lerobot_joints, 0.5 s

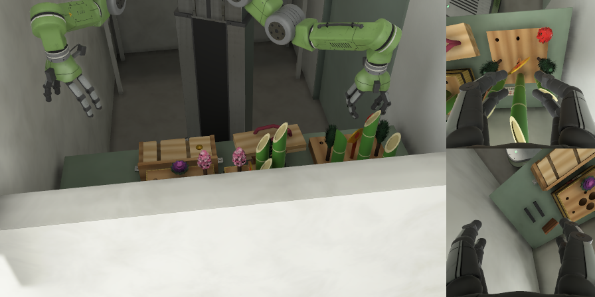R joints -5 6 73 35 118 150 41, 564 -153 304, 0 0 -100, 14 99 0, 126, tips 18 -74 147, 18 74 147, -18 74 147, -18 -74 147. L joints 72 -5 56 59 57 -143 -83, 222 610 202, 1 -1 -100, -37 93 -2, 44, tips 19 30 147, 18 -30 146, -18 -30 146, -18 30 146. Torso joints 805. Base. Camera 1433 644 1188, -66 -27 -70, -35 94 -3
{"right_j1.pos": -5.1, "right_j2.pos": 6.1, "right_j3.pos": 73.0, "right_j4.pos": 34.7, "right_j5.pos": 118.2, "right_j6.pos": 150.1, "right_j7.pos": 41.1, "right_grip.pos": 100, "right_thumb_x.pos": 18.4, "right_thumb_y.pos": -73.8, "right_thumb_z.pos": 146.7, "right_index_x.pos": 18.4, "right_index_y.pos": 73.7, "right_index_z.pos": 146.7, "right_middle_x.pos": -18.4, "right_middle_y.pos": 73.7, "right_middle_z.pos": 146.7, "right_ring_x.pos": -18.4, "right_ring_y.pos": -73.7, "right_ring_z.pos": 146.7, "left_j1.pos": 71.5, "left_j2.pos": -5.2, "left_j3.pos": 56.0, "left_j4.pos": 58.9, "left_j5.pos": 56.8, "left_j6.pos": -142.9, "left_j7.pos": -83.4, "left_grip.pos": 35, "left_thumb_x.pos": 18.7, "left_thumb_y.pos": 30.3, "left_thumb_z.pos": 146.5, "left_index_x.pos": 18.4, "left_index_y.pos": -30.1, "left_index_z.pos": 146.4, "left_middle_x.pos": -18.4, "left_middle_y.pos": -29.8, "left_middle_z.pos": 146.4, "left_ring_x.pos": -18.4, "left_ring_y.pos": 29.7, "left_ring_z.pos": 146.4, "t1.pos": 805.0, "forward.pos": 0.0, "left.pos": 0.0, "turn_left.pos": 0.0}

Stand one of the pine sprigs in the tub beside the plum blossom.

{"right_j1.pos": -5.0, "right_j2.pos": 6.1, "right_j3.pos": 72.9, "right_j4.pos": 34.6, "right_j5.pos": 118.3, "right_j6.pos": 150.0, "right_j7.pos": 41.1, "right_grip.pos": 100, "right_thumb_x.pos": 18.4, "right_thumb_y.pos": -73.8, "right_thumb_z.pos": 146.7, "right_index_x.pos": 18.4, "right_index_y.pos": 73.6, "right_index_z.pos": 146.7, "right_middle_x.pos": -18.4, "right_middle_y.pos": 73.6, "right_middle_z.pos": 146.7, "right_ring_x.pos": -18.4, "right_ring_y.pos": -73.6, "right_ring_z.pos": 146.7, "left_j1.pos": 77.8, "left_j2.pos": 9.0, "left_j3.pos": 41.1, "left_j4.pos": 54.9, "left_j5.pos": 48.7, "left_j6.pos": -132.2, "left_j7.pos": -102.6, "left_grip.pos": 35, "left_thumb_x.pos": 18.7, "left_thumb_y.pos": 30.4, "left_thumb_z.pos": 146.5, "left_index_x.pos": 18.4, "left_index_y.pos": -30.2, "left_index_z.pos": 146.3, "left_middle_x.pos": -18.4, "left_middle_y.pos": -30.2, "left_middle_z.pos": 146.4, "left_ring_x.pos": -18.4, "left_ring_y.pos": 30.1, "left_ring_z.pos": 146.3, "t1.pos": 805.0, "forward.pos": 0.2, "left.pos": -0.1, "turn_left.pos": 0.0}
